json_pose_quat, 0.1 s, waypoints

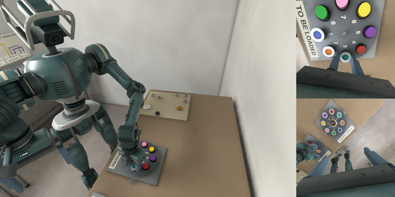R 476 -271 1165, 0 0 -100, -18 -98 0, 110. L 519 -16 913, 0 0 -100, 99 12 0, 32. Base. Camera 866 -233 1542, -58 59 -56, 75 66 -9
{"right": {"position": [0.476, -0.271, 1.165], "rotation": [0.002, -0.996, 0.088, 0.000], "gripper": 0.110}, "left": {"position": [0.519, -0.016, 0.913], "rotation": [0.002, 0.665, 0.747, -0.002], "gripper": 0.032}, "base": [0.000, 0.000, 0.000]}

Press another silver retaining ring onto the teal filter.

{"right": {"position": [0.476, -0.272, 1.165]}, "left": {"position": [0.519, -0.016, 0.907], "rotation": [0.001, 0.663, 0.749, -0.002], "gripper": 0.022}}
